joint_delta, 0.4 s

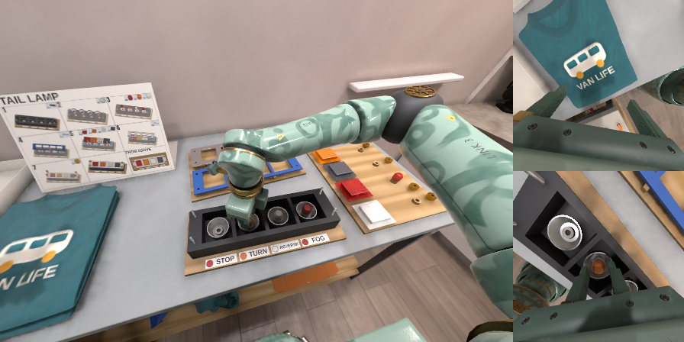R joints 107 24 -99 116 -121 98 4, 424 -54 847, 0 0 -100, 84 -54 0, 34. L joints 112 83 -77 110 153 -141 42, 425 445 993, 0 0 -100, -66 -75 0, 110. Torso joints 210. Base. Head -14 46. Camera 203 -20 1244, 68 -17 -72, -25 -97 0

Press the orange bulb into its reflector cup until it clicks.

R512502508502512509494500 B500500500
